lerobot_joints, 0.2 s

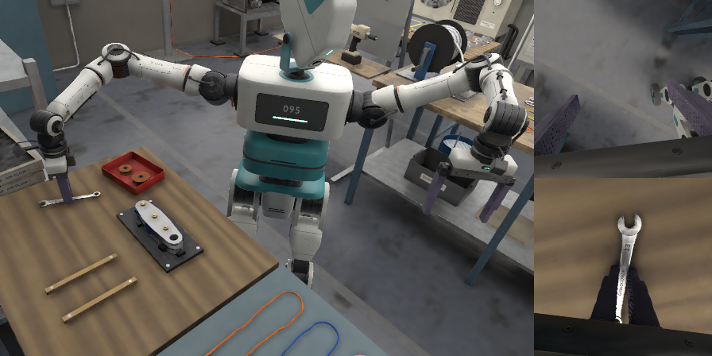R joints 38 101 -55 86 -80 74 49, 311 -634 13, 0 0 -100, -89 -46 0, 13. L joints -11 125 18 96 124 -90 15, 399 429 242, 0 0 -100, 0 -100 0, 128. Torso joints 366. Base. Camera 1155 -7 845, -79 -3 -61, -11 99 9
{"right_j1.pos": 37.7, "right_j2.pos": 100.5, "right_j3.pos": -54.8, "right_j4.pos": 85.9, "right_j5.pos": -80.1, "right_j6.pos": 74.4, "right_j7.pos": 49.1, "right_grip.pos": 10, "left_j1.pos": -11.3, "left_j2.pos": 125.0, "left_j3.pos": 18.4, "left_j4.pos": 95.8, "left_j5.pos": 124.4, "left_j6.pos": -90.5, "left_j7.pos": 15.3, "left_grip.pos": 100, "t1.pos": 366.2, "forward.pos": 0.0, "left.pos": 0.0, "turn_left.pos": 0.0}

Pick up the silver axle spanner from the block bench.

{"right_j1.pos": 37.8, "right_j2.pos": 100.6, "right_j3.pos": -54.7, "right_j4.pos": 85.9, "right_j5.pos": -80.1, "right_j6.pos": 74.6, "right_j7.pos": 49.1, "right_grip.pos": 0, "left_j1.pos": -11.3, "left_j2.pos": 125.0, "left_j3.pos": 18.4, "left_j4.pos": 95.8, "left_j5.pos": 124.4, "left_j6.pos": -90.5, "left_j7.pos": 15.3, "left_grip.pos": 100, "t1.pos": 366.2, "forward.pos": 0.1, "left.pos": 0.1, "turn_left.pos": 0.0}
